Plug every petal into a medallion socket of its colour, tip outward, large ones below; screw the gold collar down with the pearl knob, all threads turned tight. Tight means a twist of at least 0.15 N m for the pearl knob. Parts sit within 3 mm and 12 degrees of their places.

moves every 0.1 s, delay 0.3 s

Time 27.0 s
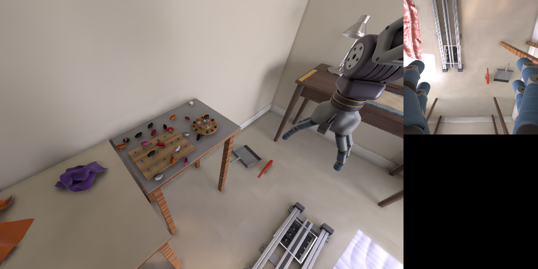C545 R576591326500600499435500576126t518426647i518574647m482574647r482426647e552477250 E548545

hold
B502500500
B508500500
B516500500
B525500500
B533500500
B540500500
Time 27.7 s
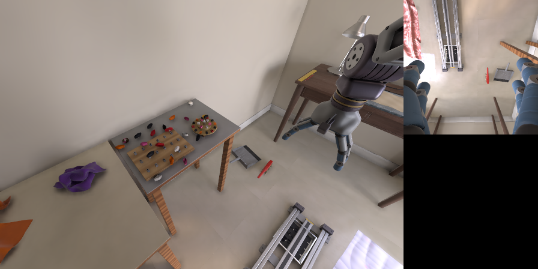C545 R579591328500600499435500576126t518426647i518574647m482574647r482426647e554477252 E548545

B547500500
B553500500
B558500500
B562500500
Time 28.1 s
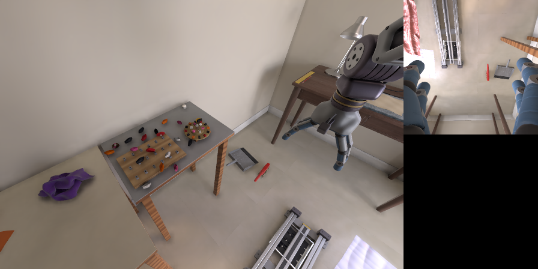C546 R588591333500600499434500575126t518426647i518574647m482574647r482426647e562478255 E548545

B566500500
B569500500
B571500500
B572499501
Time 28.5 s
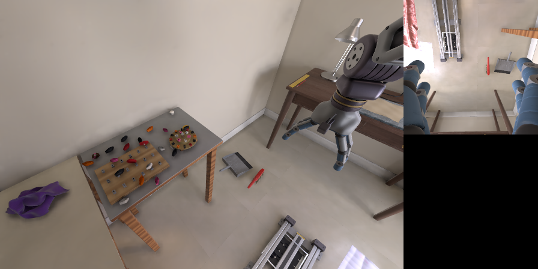C545 R587591337500600499434500575126t518426647i518574647m482574647r482426647e561477259 E548545

B572499501
B571500500
B569500500
B566500500
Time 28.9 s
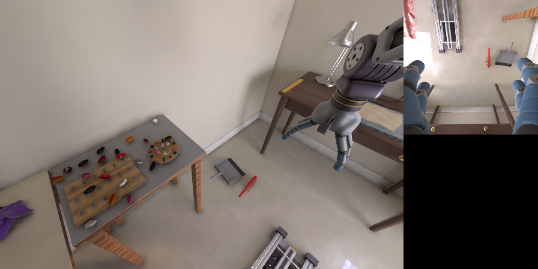C545 R589596336500600499434500576126t518426647i518574647m482574647r482426647e563482258 E548545

B562500500
B557500500
B552500500
B546500500
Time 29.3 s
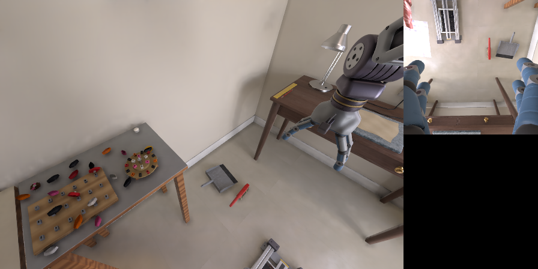C545 R591593333500600499433500574126t518426647i518574647m482574647r482426647e566480256 E548545

B539500500
B531500500
B524500500
B516500500
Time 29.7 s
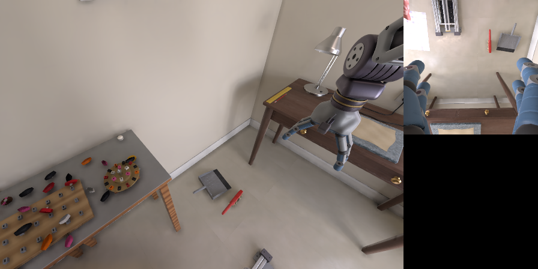C546 R585593330499600499433500575126t518426647i518574647m482574647r482426647e561479254 E548545

B508500500
B501500502
B499500508
B500500515
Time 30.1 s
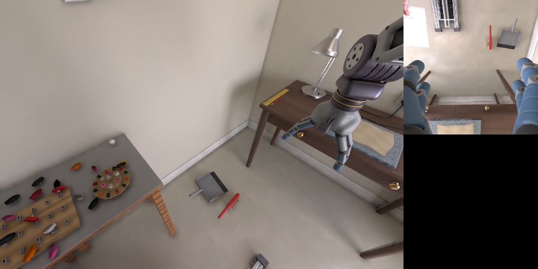C545 R582591329499600499434500575126t518426647i518574647m482574647r482426647e559477253 E548545

B501500522
B500500528
B500500535
B500500542
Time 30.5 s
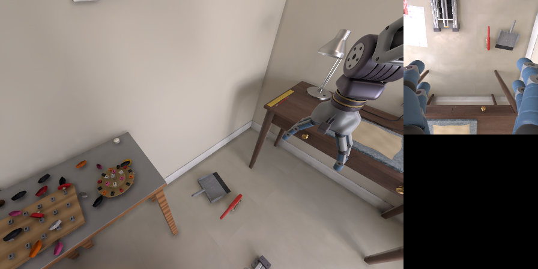C545 R578591329500600499433500574126t518426647i518574647m482574647r482426647e556478253 E548545

B500500548
B500500553
B500500558
B500499564
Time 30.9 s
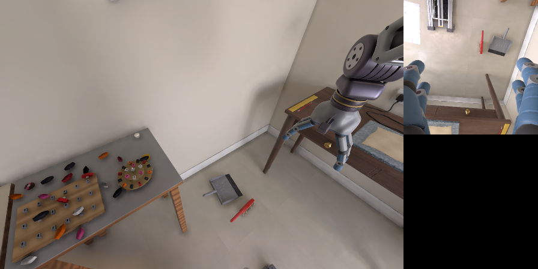C545 R578593329500600499431500572126t518426647i518574647m482574647r482426647e558479253 E548545

B500500569
B500500572
B500500576
B500500579
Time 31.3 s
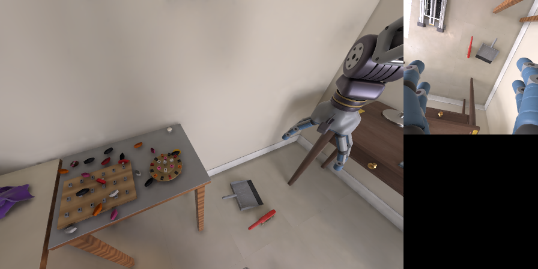C545 R572592332500600499431500572126t518426647i518574647m482574647r482426647e552478256 E548545

B500500582
B500500583
B500500585
B500500585
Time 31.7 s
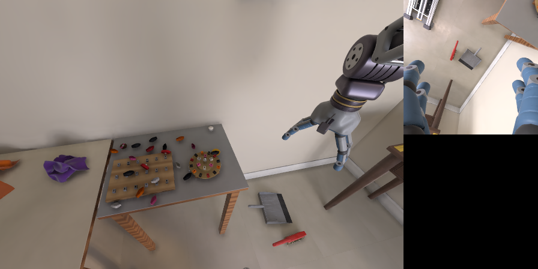C545 R567590336500600499427501568126t518426647i518574647m482574647r482426647e554476257 E548545

B500500586
B500500586
B500500585
B500500583
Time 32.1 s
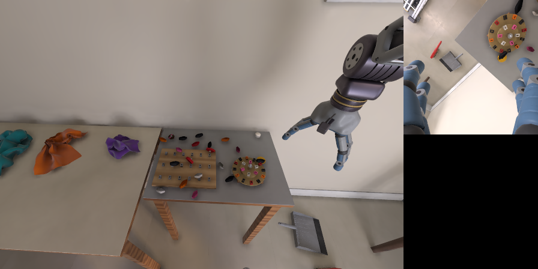C545 R566593336500600499427501568126t518426647i518574647m482574647r482426647e553479257 E548545

B500500580
B500500578
B500500575
B500500571
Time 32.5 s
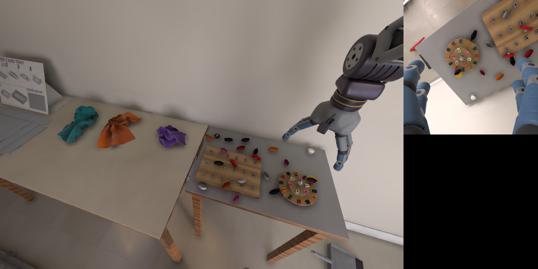C544 R573591334500600499429501571126t518426647i518574647m482574647r482426647e555477257 E548545

B500500567
B500500563
B500500558
B500500552
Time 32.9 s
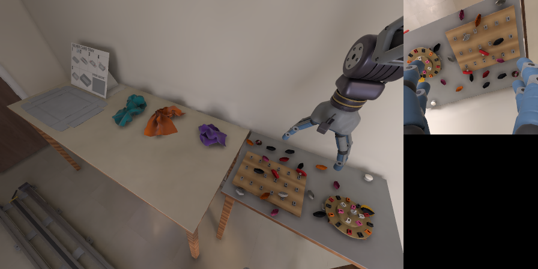C545 R573591328500600499430501571126t518426647i518574647m482574647r482426647e554477252 E548545

B500500545
B500500539
B500500533
B500500527
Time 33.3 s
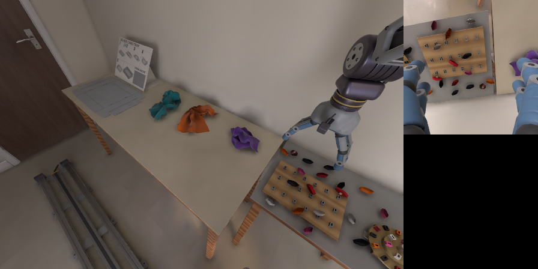C545 R572592329500600499430501571126t518426647i518574647m482574647r482426647e555478252 E548545

B500500520
B500500513
B500500506
hold
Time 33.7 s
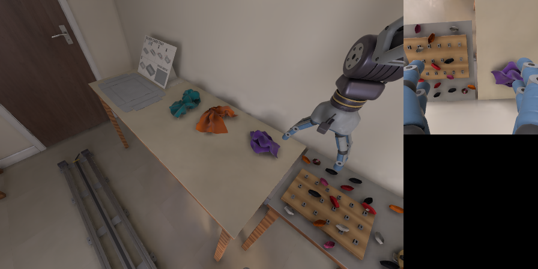C545 R579592330500600499431501573126t518426647i518574647m482574647r482426647e559479254 E548545

hold
hold
hold
hold
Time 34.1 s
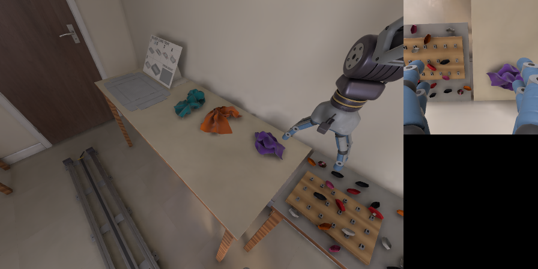C545 R583592329500600499433500574126t518426647i518574647m482574647r482426647e560479253 E548545

Re500503498
R500499500
Re500505496
Re500505496
Re500507496
Re500507495
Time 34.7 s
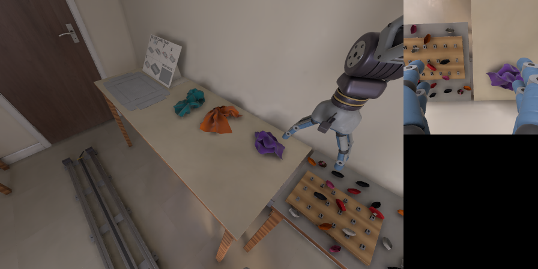C545 R582591328500600499433500574126t518426647i518574647m482574647r482426647e560478251 E548545

Re500508495
Re500509494
Re500510493
Re500512493
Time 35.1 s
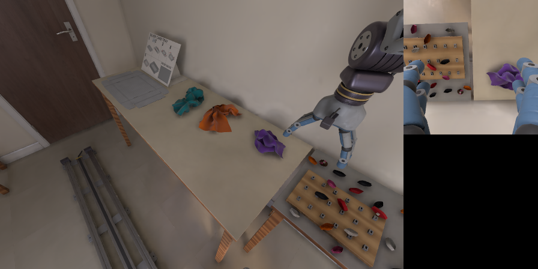C544 R578588328500600499434500575126t518426647i518574647m482574647r482426647e555479250 E548545

Re501512493
Re501513493
Re501514493
Re501516493
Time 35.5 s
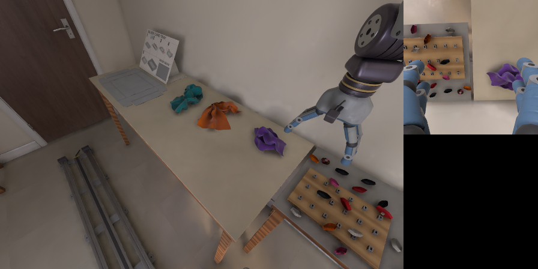C546 R576580322500600499435500576126t518426647i518574647m482574647r482426647e553476241 E548545

R499499499e501517492
Re501518492
R500499500e501518493
Re501518494
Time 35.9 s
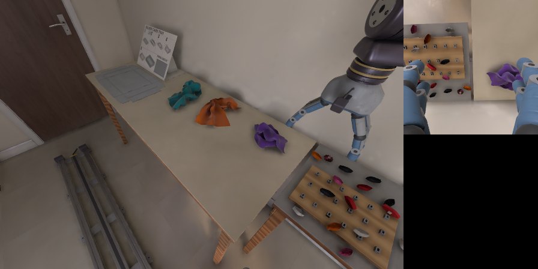C546 R574572324500600499434500575126t518426647i518574647m482574647r482426647e552474240 E548545

Re501518494
Re501518495
Re501518495
Re500518495
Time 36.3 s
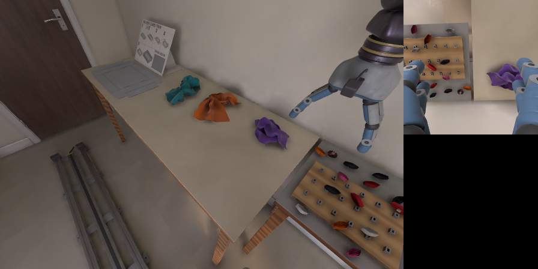C545 R573563320500600499434500575126t518426647i518574647m482574647r482426647e550473233 E548545

Re500519496
R500500500e500520496
Re500520497
Re500520497
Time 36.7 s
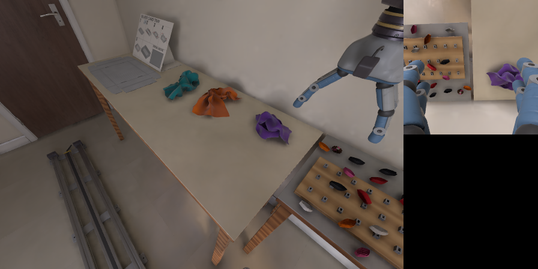C546 R572556320500600499434500575126t518426647i518574647m482574647r482426647e550473230 E548545

Re500520498
Re500520498
Re500520499
Re500520499
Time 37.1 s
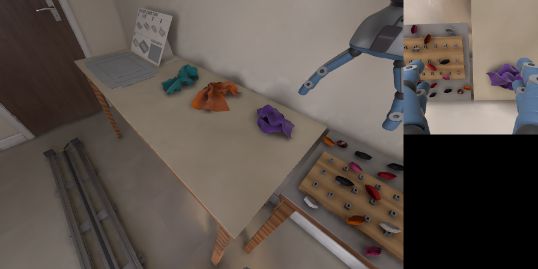C545 R573546319500600499433500575126t518426647i518574647m482574647r482426647e552472228 E548545

Re500520500
Re500520500
Re500521500
Re500522501
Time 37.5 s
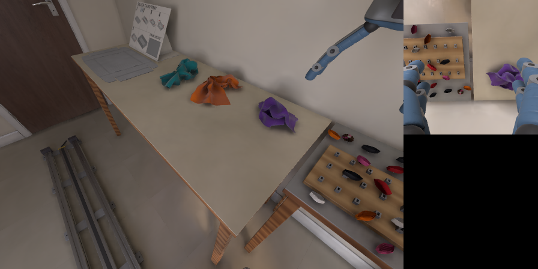C545 R574535317500600499434500575126t518426647i518574647m482574647r482426647e552470226 E548545

R500501500e500522501
Re500522502
Re500522503
Re500520503
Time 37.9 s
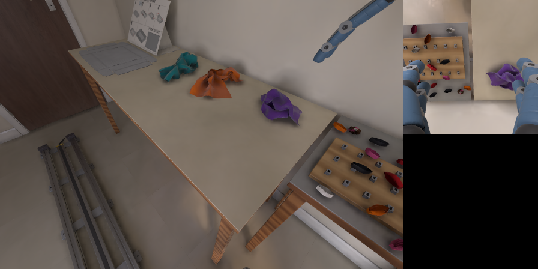C546 R567528315500600499434500575126t518426647i518574647m482574647r482426647e545472224 E548545

Re500516502
Re500514502
R500501499e500513502
Re500512502
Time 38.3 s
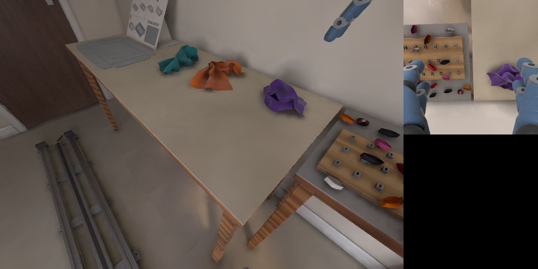C546 R573519318500600499434500575126t518426647i518574647m482574647r482426647e551471228 E548545

Re500510502
hold
Re500507502
hold
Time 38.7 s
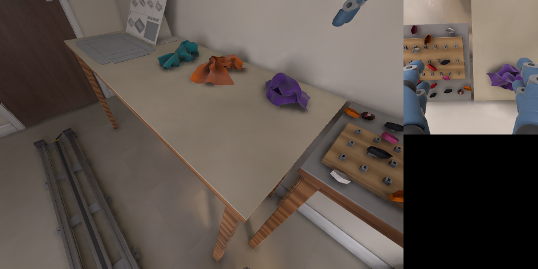C545 R575509321500600499434500576126t518426647i518574647m482574647r482426647e552466232 E548545

hold
hold
hold
hold
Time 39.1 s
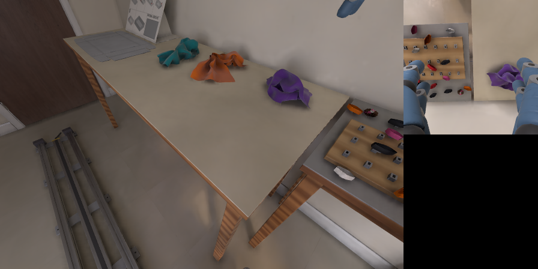C545 R575511318500600499434500575126t518426647i518574647m482574647r482426647e553470230 E548545

E494499
E475494
E445486
E411477
E381469
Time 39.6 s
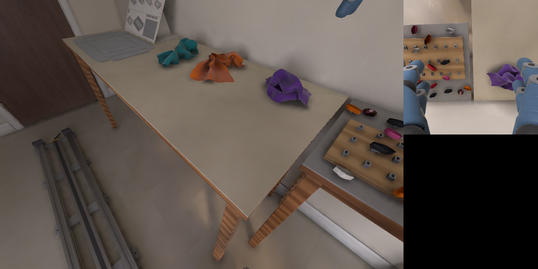C545 R575511319500600499434500575126t518426647i518574647m482574647r482426647e553470230 E547545

E360464
E351461
E354462
E370466
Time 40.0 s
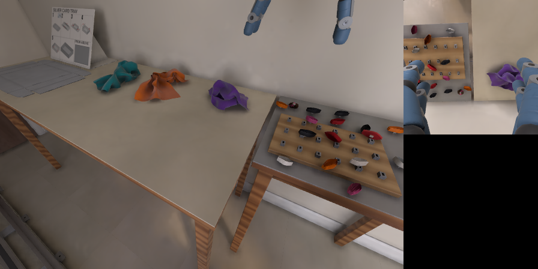C541 R542511335500600499414500551126t518426647i518574647m482574647r482426647e548470244 E517537

E396473
E431483
hold
hold
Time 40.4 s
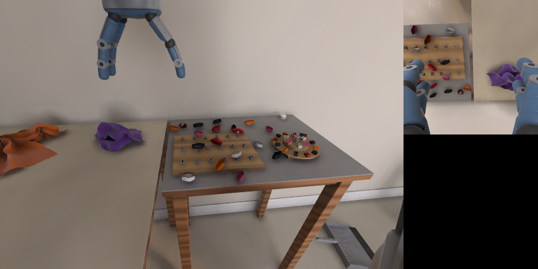C532 R471511337500600499400500491126t518426647i518574647m482574647r482426647e530471267 E488530

hold
hold
hold
hold
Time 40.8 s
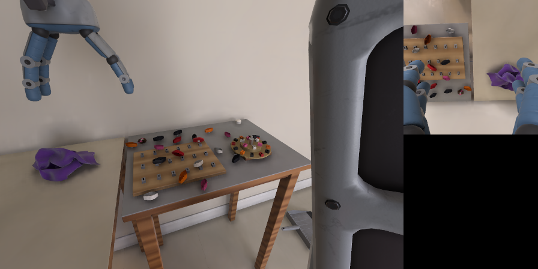C528 R444519332501600499405500469126t518426647i518574647m482574647r482426647e517478277 E481528

R501501501500501500500
R504502508499504500500
R508503518498509499500
R517506533495517499500
R528509547493524499500
R538511557491530499500
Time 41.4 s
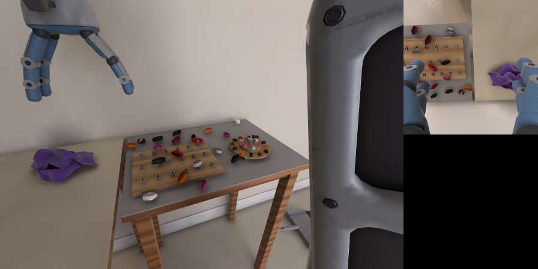C528 R446520335501600498403500475126t518426647i518574647m482574647r482426647e516478279 E481528

R544512560491532500500
R550512558491533502500
R555512555492533503500
R559512552492533503500
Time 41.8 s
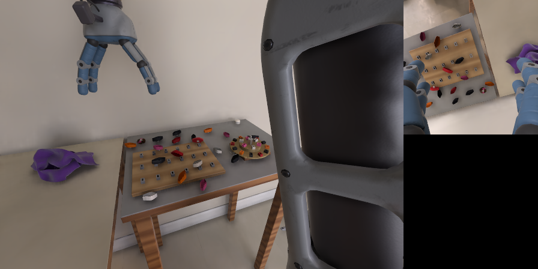C528 R458523354499599487401500510126t518426647i518574647m482574647r482426647e516482291 E481528

R563513549492533504500
R567512544493533506500
R570512540494533507500
R569511533495531506500
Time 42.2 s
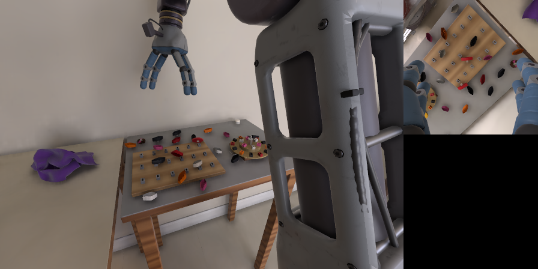C528 R482528377485596478417500556126t518426647i518574647m482574647r482426647e524485305 E481528

R563511527496528506500
R547507518498520505500
R530505510499512503500
R514502504500506501500
